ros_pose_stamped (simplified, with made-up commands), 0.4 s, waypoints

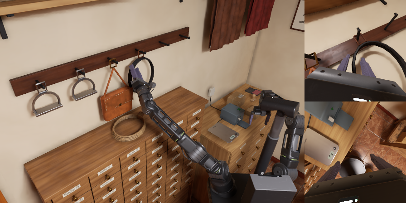R 550 -197 1067, 0 0 -100, 0 -100 0, 110. L 305 715 1631, 80 37 46, 59 -49 -64, 40. Camera -914 543 2225, 83 5 -56, 5 -100 0
right_pose: {position: {x: 0.5495, y: -0.1974, z: 1.0675}, orientation: {x: 1.000, y: 0.000, z: -0.001, w: 0.000}}
right_gripper: {position: 0.1100}
left_pose: {position: {x: 0.3046, y: 0.7152, z: 1.6310}, orientation: {x: -0.510, y: 0.095, z: -0.696, w: 0.496}}
left_gripper: {position: 0.0402}

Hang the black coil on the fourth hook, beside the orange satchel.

right_pose: {position: {x: 0.5490, y: -0.1973, z: 1.0679}, orientation: {x: 1.000, y: 0.000, z: 0.000, w: 0.000}}
left_pose: {position: {x: 0.2331, y: 0.6760, z: 1.5981}, orientation: {x: -0.510, y: 0.092, z: -0.697, w: 0.496}}
